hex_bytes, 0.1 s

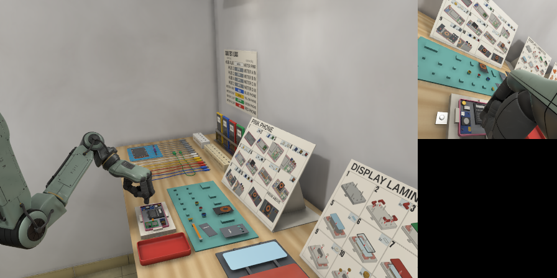R -250 542 1073, 16 99 -3, 96 -16 -22, 0, tips 28 53 97, 23 58 149, 7 52 90, -13 48 80. Camera 603, -2 29 96, 100 5 0

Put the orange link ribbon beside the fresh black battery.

7D78188068798037FFFFF800800800800800800800800800800800800
